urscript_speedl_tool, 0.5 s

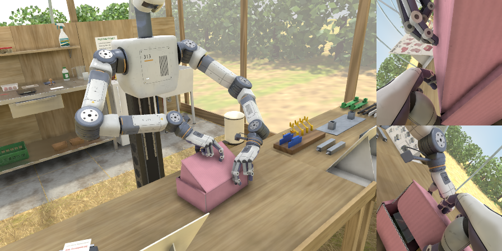R 58 539 984, 24 97 -10, 91 -26 -32, 78, tips 17 0 124, 23 94 125, 6 91 125, -10 40 63, -21 40 57. L 186 608 920, 2 92 -38, 74 25 62, 68, tips 15 -5 124, 24 -88 125, 6 -88 125, -10 -40 66, -21 -39 60. Base. Camera 669, -2 36 93, 100 7 0

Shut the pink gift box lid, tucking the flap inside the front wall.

speedl(in_tool([0.010, -0.021, 0.017, -0.15, -0.08, -0.01]), a=5) # right
rq_move(85) # right
set_thumb([0.000, 0.009, 0.000]) # right
set_index([-0.001, -0.009, 0.000]) # right
set_middle([0.000, -0.008, -0.002]) # right
set_ring([0.000, 0.000, -0.002]) # right
set_little([0.000, 0.000, 0.000]) # right
speedl(in_tool([0.000, 0.000, 0.000, 0.00, 0.00, 0.00]), a=5) # left
rq_move(74) # left
set_thumb([0.000, 0.000, 0.000]) # left
set_index([-0.002, 0.000, 0.000]) # left
set_middle([0.000, 0.000, 0.000]) # left
set_ring([0.000, 0.000, 0.000]) # left
set_little([0.000, 0.000, 0.000]) # left
set_base([0.000, 0.000, 0.000])
